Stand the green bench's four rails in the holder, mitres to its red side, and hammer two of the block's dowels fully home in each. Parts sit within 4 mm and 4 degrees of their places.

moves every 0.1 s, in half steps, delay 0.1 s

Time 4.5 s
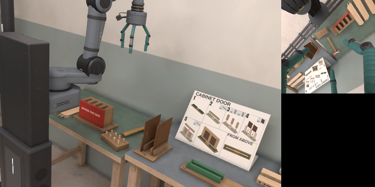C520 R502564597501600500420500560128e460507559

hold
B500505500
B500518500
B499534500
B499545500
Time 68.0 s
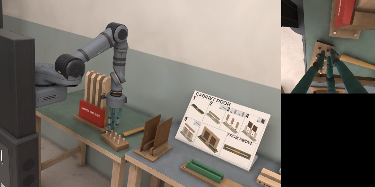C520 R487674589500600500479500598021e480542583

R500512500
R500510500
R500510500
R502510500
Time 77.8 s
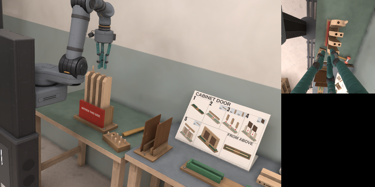C520 R463595614501600501476500597022e443510561

R545512418
R541522428
R536536439498502500500
R530550449
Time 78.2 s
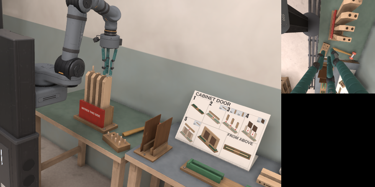C520 R473598597501600500476500597022e441509550

R522564461
R517578469
R511590480500502500500
R508598488e533522529
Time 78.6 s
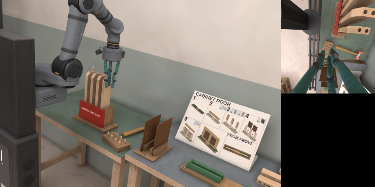C520 R478614588501600500477501597022e444510549

R506602490e537530535
R504602490e540532538
R502604494e544542544
R504604494500502500500e548548546
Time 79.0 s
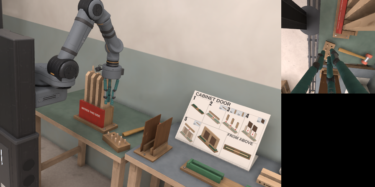C520 R479637586500600499478501597022e452516557

R506604494
R506604492
R504598494
R504590494502502498500
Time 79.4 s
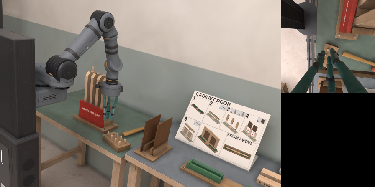C520 R480660584499600499478501598022e464529568

R504568496
R502540498
R500518498
R500504500
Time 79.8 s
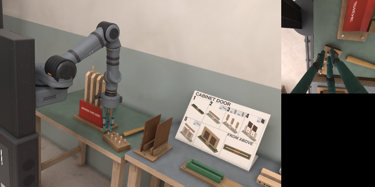C520 R480673583500600499479501598022e471541574

hold
hold
hold
hold
R500488500
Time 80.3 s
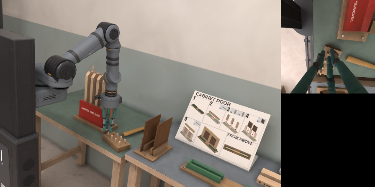C520 R480673583500600500479501598022e471542574

R500472500
R502450500
R502436500
R500446498
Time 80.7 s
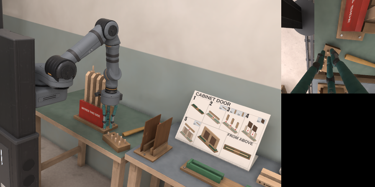C520 R481666583501600500479500598022e468536572

R500464500
R500484500
R502496500
hold
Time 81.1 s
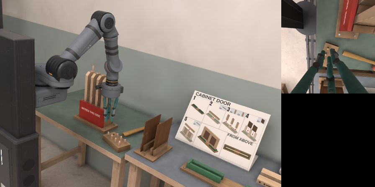C520 R481658583501600500479500598022e465530568

R500500500
hold
hold
R502500498500502502500
R504498494
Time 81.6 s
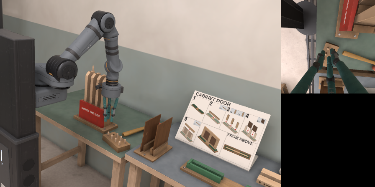C520 R481658583500600500479501598022e465530568

R506498490498502502500
R505498486498504502500e514496501
R507498484498504502500
R509496482496504502500
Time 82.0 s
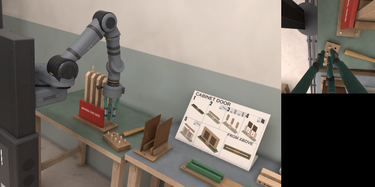C520 R482657580498600499482501598022e467529567

R507494478496506504500
R507494476496508504500e518494495
R509494474496508506500e524492495
R507494472494508506500e518496491
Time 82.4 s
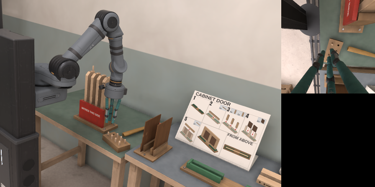C520 R484656575495600496487503599022e470528565

R505492470494510506500e516496489
R503492466496510506500e520492489
R501490468496512508500e520492487
R499490470494512510500e518496487
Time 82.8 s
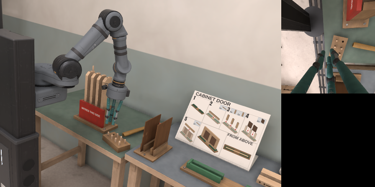C520 R485655568489599494494505600022e474527563

R495488468494512510500e518496489
R491488466496512510500e518494487
R487486469496514510500e511488486
R483484473496516512500e509492486
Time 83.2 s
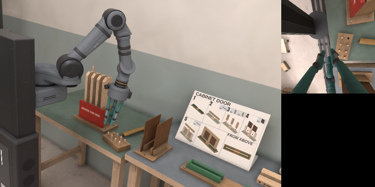C520 R483652561481598493503508600022e478525559

R479484475499516514500e511492486
R475484477501514514500e512492488
R473482481501514514500e508492488
R473484485498514512500e504494492
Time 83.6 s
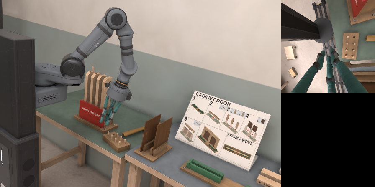C520 R478648556471595496514509599022e480523556

R473488487500512512500e506496494
R478494491502506510500e510500498
R486502493500500508500e514506503
R494512490500496506500e520512507
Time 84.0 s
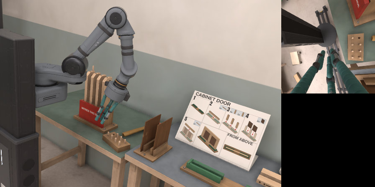C520 R473646553463593499520509598022e481522554

R500520490500490504500e522518509
R504526490502484502500e522522509
R504530488502482500500e522526511
R500532490504480500500e518526509
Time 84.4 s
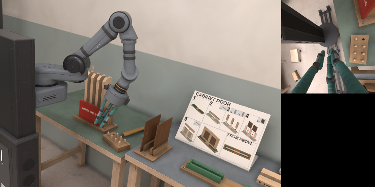C520 R473651551460592498511507599022e486526555

R498534494504480500500e514528509
R496534500504482498500e508528512
R498532508504484496500e503526516
R501532518506484496500e497528522
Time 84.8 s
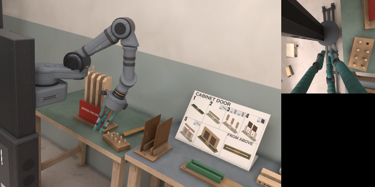C520 R472658550461592495497504600022e489532556

R507530532506488494500e489522532
R514528541504492490500e482520543
R518524547503494486500e472514547
R520520551503496486500e470510549
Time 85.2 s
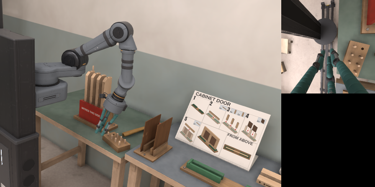C520 R474665557467594496489500599022e488538563

R518516551501498486500e468510551
R518516547501498486500e466510547
R516514543501498486500e466508541
R514512539503498486500e465508533
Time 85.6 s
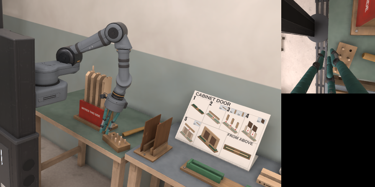C520 R478669568477597497487500599022e481540574

R511510536504498488500e465506529
R509508530502498488500
R507506526502498488500
R507506524502500490500
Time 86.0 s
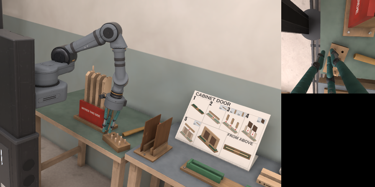C520 R481671576487599498485500599022e474542581

R507506520502500492500
R505506518502498492500
R503504514502498492500
R502502510502498492500
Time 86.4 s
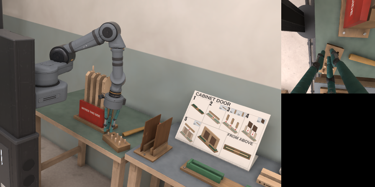C520 R482672580493600499484500599022e472542584

R502502508502500492500
R502502508502500494500
R502502508
R502502506500500498500
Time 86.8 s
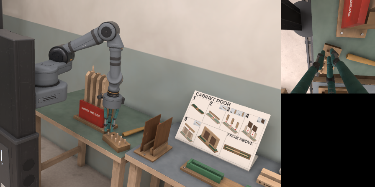C520 R483673582498600500484500599022e471542584

R502502504500498496500
Re440514506
hold
Re440514506
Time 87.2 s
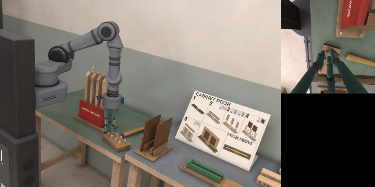C520 R483673583500600500483500599022e471542585

hold
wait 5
R500504498
R500506496e500506496
R500508494
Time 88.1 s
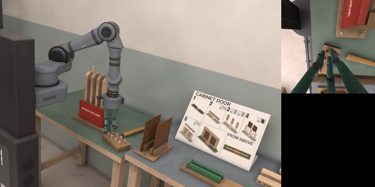C520 R483673582500600500483500599022e471542585

R500508494
R500508496
R500508498
R498510500
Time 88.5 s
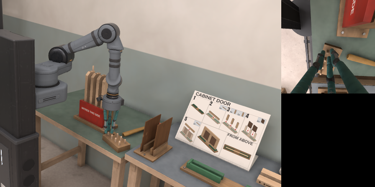C520 R483675581500600500483500599022e471544584

R498510500
R500508500
R502508500
R500508500
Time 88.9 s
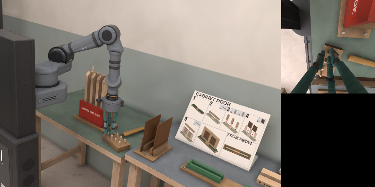C520 R483677581500600500483500599022e472545584

R500506500
hold
hold
R500500500500500500488
Re476504501
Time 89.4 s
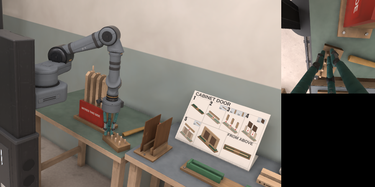C520 R483678581500600500483500599022e472547584

Re474506501
Re480506501
hold
R500502500
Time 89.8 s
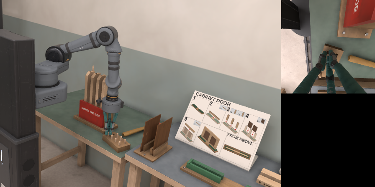C520 R483678581500600500483500599010e469547584

hold
Re492502498
hold
hold
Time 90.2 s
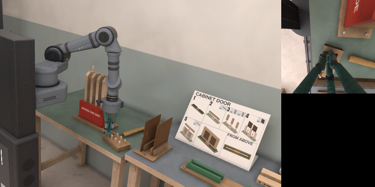C520 R483678581500600500483500599010e468548584

R502502500500500500490
hold
hold
hold
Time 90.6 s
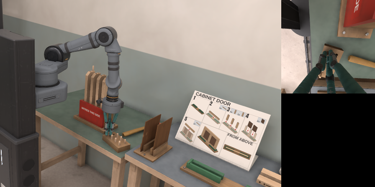C520 R483679581500600500483500599009e468548584

hold
hold
hold
hold
